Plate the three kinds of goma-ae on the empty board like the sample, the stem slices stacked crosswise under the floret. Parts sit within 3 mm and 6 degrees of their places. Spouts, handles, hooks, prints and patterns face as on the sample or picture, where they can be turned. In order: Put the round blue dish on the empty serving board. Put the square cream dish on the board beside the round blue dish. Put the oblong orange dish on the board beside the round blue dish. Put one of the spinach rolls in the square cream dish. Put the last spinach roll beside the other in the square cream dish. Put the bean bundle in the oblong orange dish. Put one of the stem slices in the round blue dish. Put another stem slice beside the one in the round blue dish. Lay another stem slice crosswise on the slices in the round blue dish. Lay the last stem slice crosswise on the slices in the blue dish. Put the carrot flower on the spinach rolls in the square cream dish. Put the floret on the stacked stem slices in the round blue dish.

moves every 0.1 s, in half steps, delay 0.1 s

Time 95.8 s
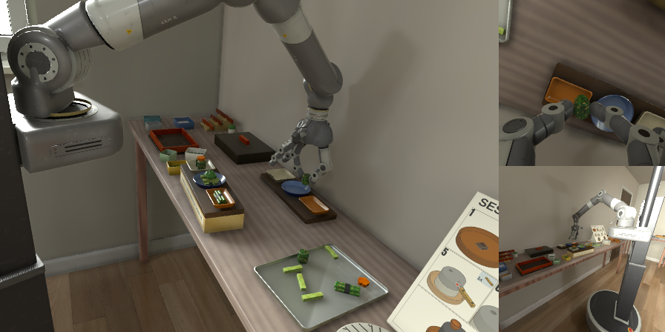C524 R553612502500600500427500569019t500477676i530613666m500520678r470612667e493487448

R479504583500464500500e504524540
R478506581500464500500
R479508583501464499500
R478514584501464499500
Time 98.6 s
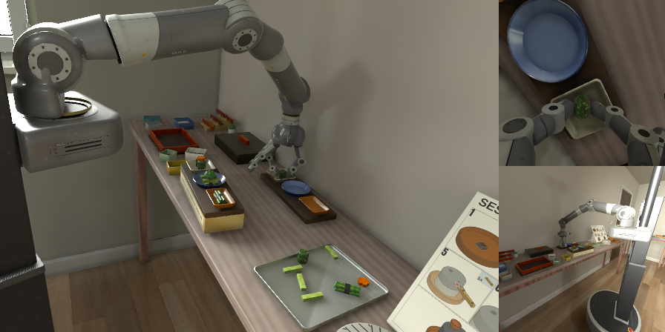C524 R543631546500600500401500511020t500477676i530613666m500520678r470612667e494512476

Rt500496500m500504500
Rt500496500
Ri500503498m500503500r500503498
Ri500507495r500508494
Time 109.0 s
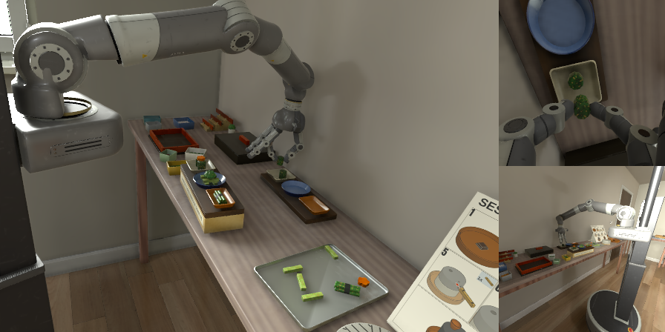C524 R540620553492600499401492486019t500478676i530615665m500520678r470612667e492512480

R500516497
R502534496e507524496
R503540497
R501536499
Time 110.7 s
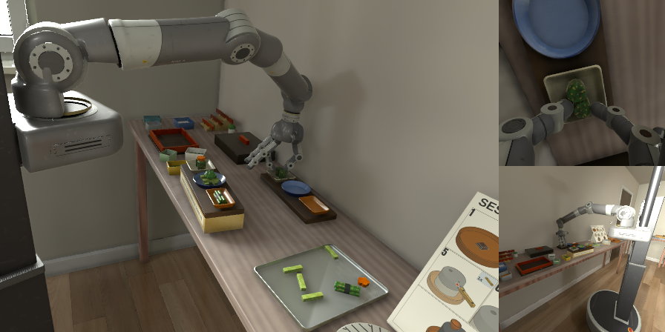C524 R540630552492600499401492486024t500475676i530615665m500523678r470612668e493519480

R500474500i500506496r500508494
R497470500i500506495r500510492
R485472492i500506495r500509492
R474476486i500505496r500505495
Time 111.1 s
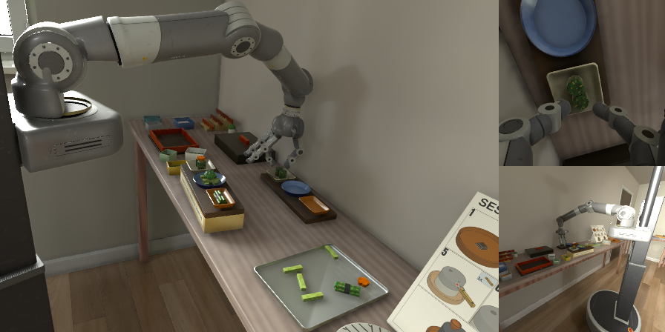C524 R539624552492600499401492486030t500472676i530619662m500525678r470619662e493515479

R468486483i500505496r500505496
R472494488r500503497
R485498492r500503497
R494500497i500502498r500505496
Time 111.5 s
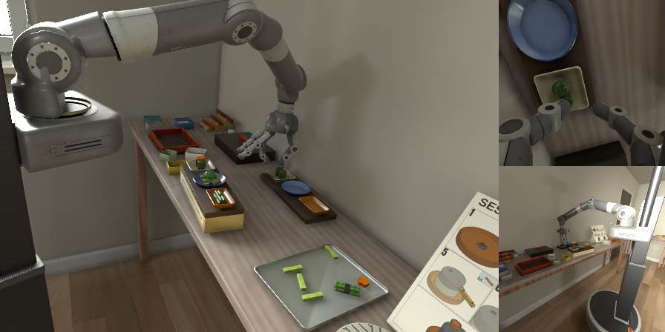C524 R533622549493600499401493486030t500472676i530623659m500525678r470620661e493507475

Rr500503497
Rr500503497
R501498499t500496500i500503497m500504500r500505496
R503490489t500488500m500512500
R506482475500502500500t500484500m500516500
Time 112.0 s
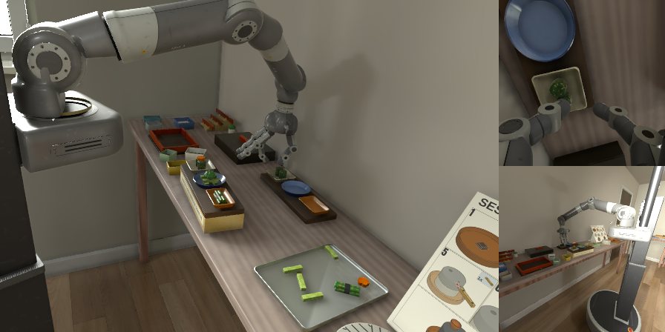C524 R533622549492600499401492486031t500472676i530622659m500526678r470618663e493506475

R513476447500504500500
R519476421500506500500r500504497
R524478406501508499500e511460427
R527482400500508497500r500502498e508464424
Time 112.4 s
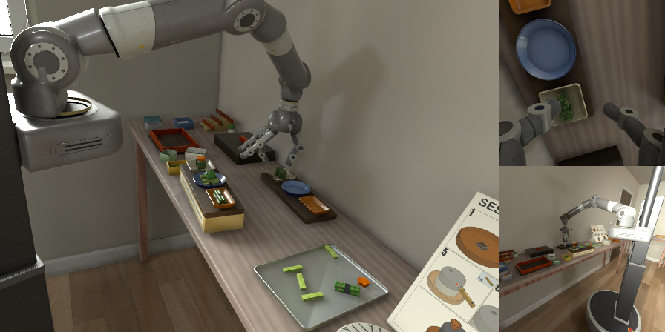C524 R536617538493600499401493489060t500457676i530622659m500541678r470623659e494499466

R527484398499508499500
R526486399500510500500
R526492399500510500500
R526494396499510499500
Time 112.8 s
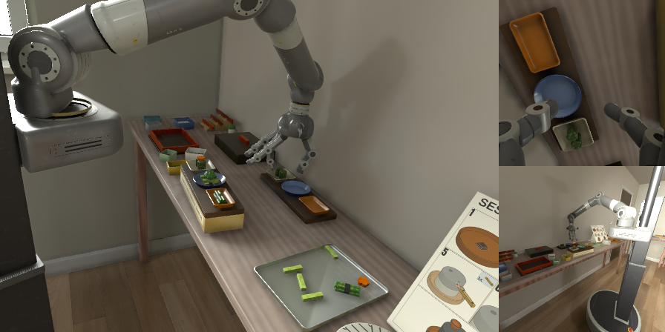C524 R542614516494600500400494495062t500456676i530622659m500542678r470625657e495491449

R524498397499510499500
R526500399499510499500
R527502398500508500500
R527502398500510500500e493494438
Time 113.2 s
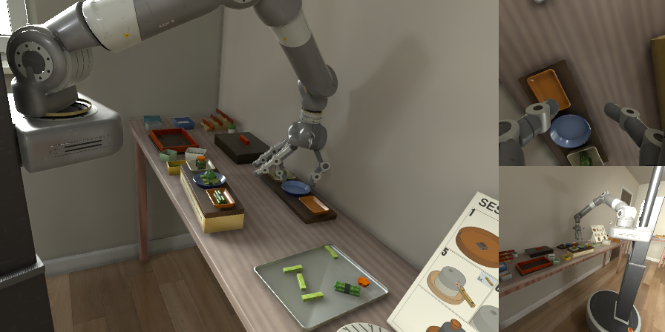C524 R547613493496600500400496503062t500456676i530622659m500542678r470625657e494487436

R527504398499510499500e493498440
R526504399499510499500
R526506399499510499500
R526510399499510499500
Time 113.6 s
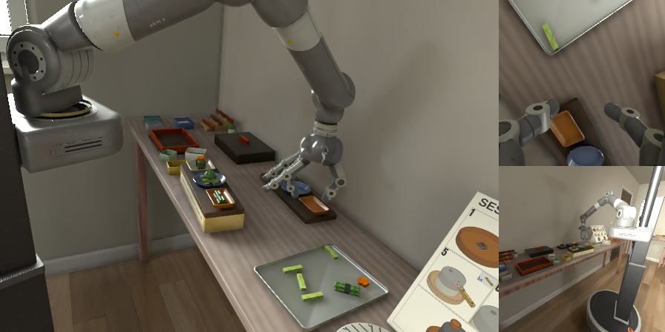C524 R554614471497600501401497510062t500456676i530622659m500542678r470625657e492486423

R527512398499510499500
R526514399500510497500
R526516399500508497500
R526518399499508499500
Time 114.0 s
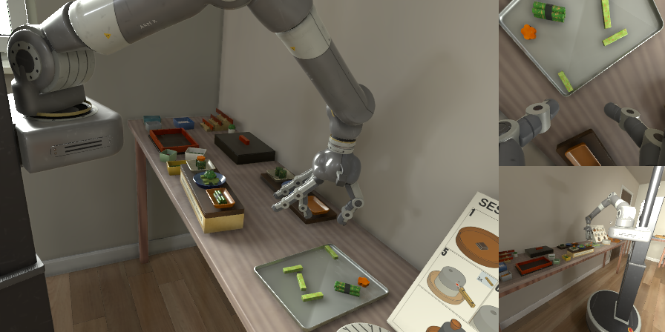C524 R559616448498600501402498518062t500456676i530622659m500542678r470625657e491487412

R526522402499510499500
R526526405499510499500e499532455
R523528410499508499500
R519528424499506499500
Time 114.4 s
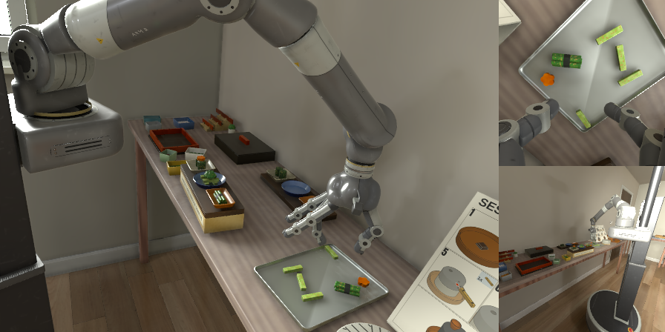C524 R565621426499600500403499524062t500456676i530622659m500542678r470625657e490493402

R513526449
R507520472499502499500
R503510489
hold
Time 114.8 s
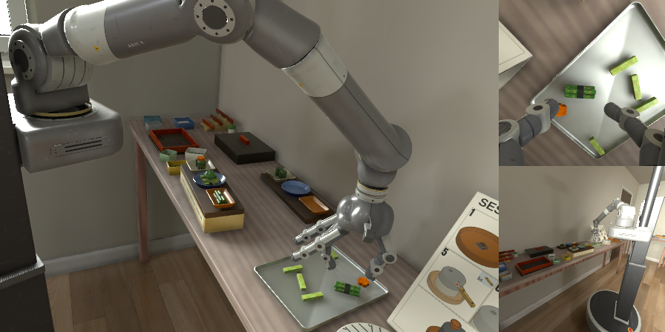C524 R568627414499600500404499527062t500456676i530622659m500542678r470625657e491499398

hold
R499500501
R499502501
R499514501501500499500
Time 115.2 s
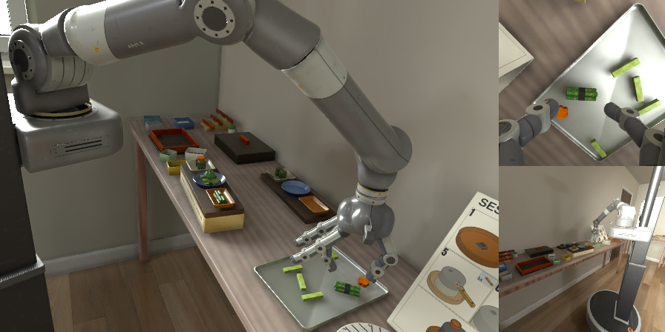C524 R568627414499600500404500527062t500456676i530622659m500542678r470625657e491499398

R499528501
R497534500
R500530500
R500522500
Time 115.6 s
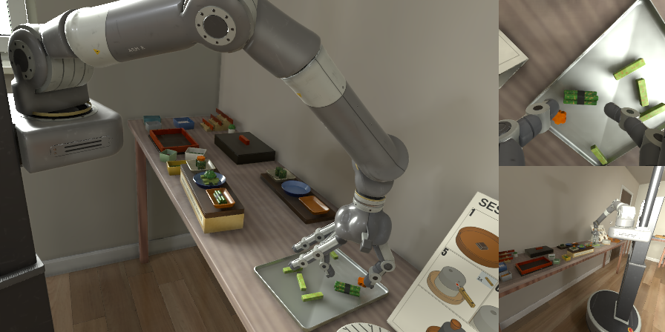C524 R568632414500600500404500528062t500456676i530622659m500542678r470625657e492502397

R500516500
R500508500
hold
hold
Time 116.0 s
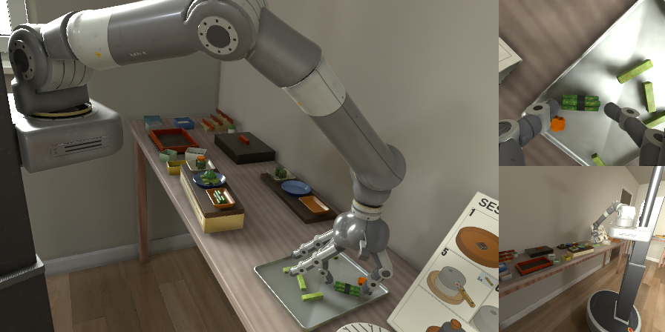C524 R568636414500600500404500528062t500456676i530622659m500542678r470625657e493505397

hold
Rt500505500i500503498m500495500
hold
Rt500505500m500495500
Rt500505500m500495500
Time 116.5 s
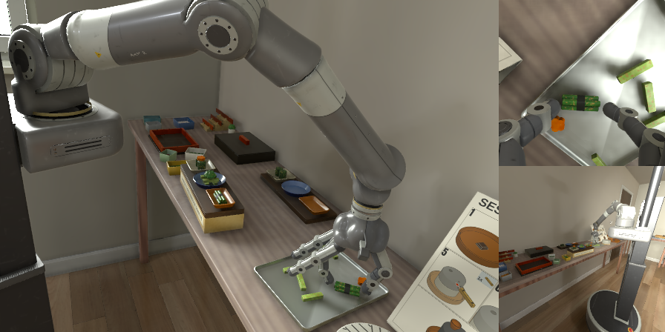C524 R568636414500600500404500527057t500458676i530623658m500539678r470625657e493505397

Rt500505500m500495500
Rt500506500m500495500
Rt500502499m500498499
Rt500502499i500496504m500496499r500496504
R500498500i500494505r500493506
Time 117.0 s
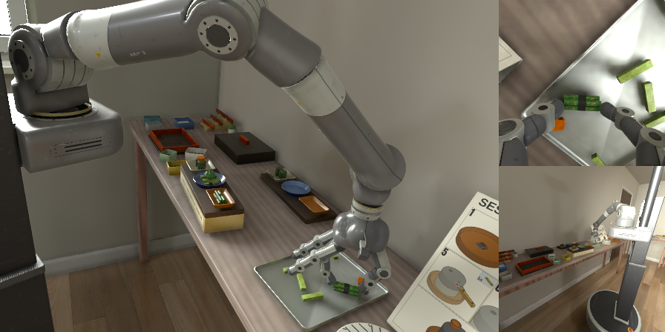C524 R568636414500600500404500527050t500463676i530625657m500536678r470625657e493505397

R500492500t500503499i500493506m500494499
R500482500
R500474500i500495504m500495499r500496503
R500468500
